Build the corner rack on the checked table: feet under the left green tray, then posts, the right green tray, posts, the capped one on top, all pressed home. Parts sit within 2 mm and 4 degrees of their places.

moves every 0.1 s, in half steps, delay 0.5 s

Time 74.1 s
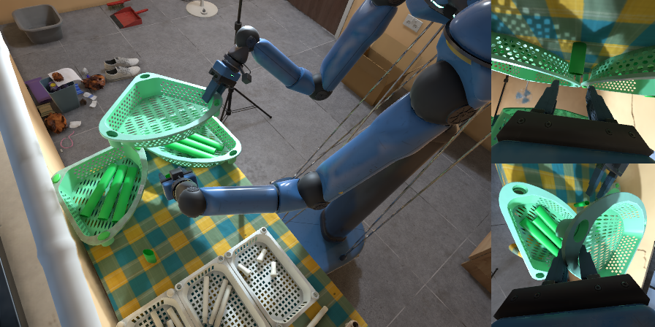C554 R492678431453577458444437447024e590670457 L467706376461559571412499452052e568665345

R532514429500496502500 L559486416490490498500
R532516429 L557486416490490498500
R529516431 L557486416491490496500
R529518433498498502500 L557486416491490496500
R529520431498496500500 L557484414490490498500
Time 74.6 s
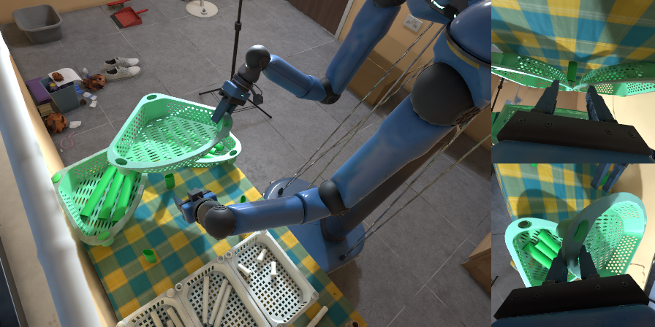C554 R501681412454577457445437446024e597671455 L483702354456566561417496444052e583669343

R529522433 L557484416490490498500
R527524432498498502500 L554486419488490497500
R526530434498496502500 L551488425488490497500
R524536438 L539492443490490498500
R520542445500498502500 L525494460492492498500
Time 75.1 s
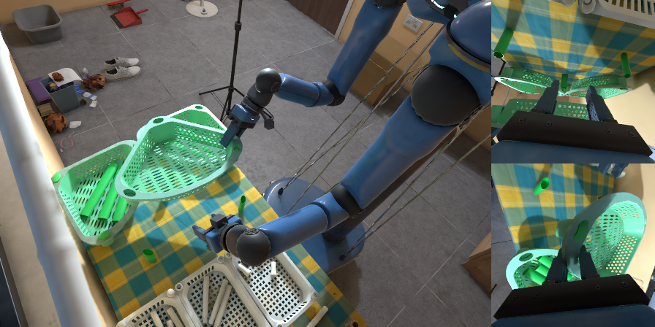C554 R510687392455578456446437444024e601671453 L499698330452572550423493437052e592671343

R514548464500498502500 L512496480494496499500
R506550483
R501544496 L500500500
R502534502
R502518502
